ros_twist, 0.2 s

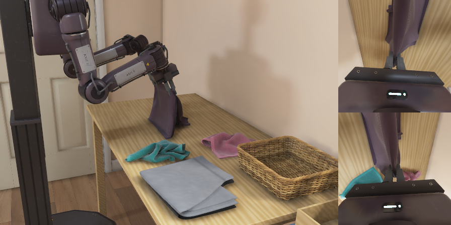R 503 -97 197, 39 1 -92, 92 2 39, 8. L 499 118 197, 38 0 -92, -92 -2 -38, 8. Base. Camera -68 -1486 623, 35 88 -33, 93 -37 1

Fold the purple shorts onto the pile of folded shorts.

right_twist: {linear: {x: 0.022, y: -0.004, z: 0.092}, angular: {x: 0.03, y: -0.19, z: -0.04}}
right_gripper: {position: 0.005}
left_twist: {linear: {x: 0.025, y: 0.000, z: 0.090}, angular: {x: 0.02, y: -0.18, z: 0.00}}
left_gripper: {position: 0.006}
cmd_vel: {linear: {x: 0.000, y: 0.000}, angular: {z: 0.00}}
